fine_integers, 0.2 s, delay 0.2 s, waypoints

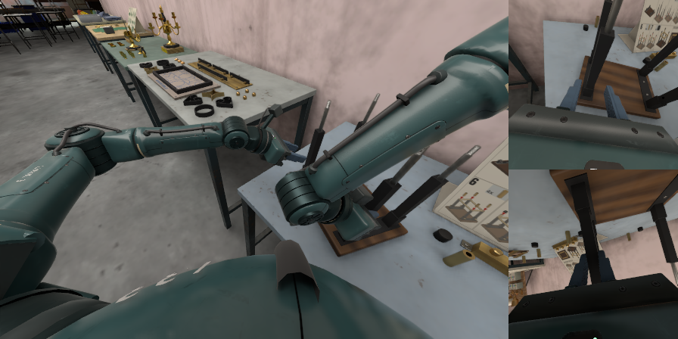R 338 -185 166, 37 -76 -54, 90 43 0, 19. L 517 -44 148, 38 -78 -50, -90 -44 1, 42. Base. Head 10 46. Camera 109 14 484, 68 12 -72, 17 -98 0
33772,-18452,16618,11765,18711,-6413,1939,51742,-4408,14844,19818,-12339,11415,4241,0,0,0,1754,8019

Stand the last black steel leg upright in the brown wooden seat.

33757,-18362,13573,11752,18690,-6406,0,51737,-4404,14852,19863,-12397,11410,4241,18,6,-5,1746,8021
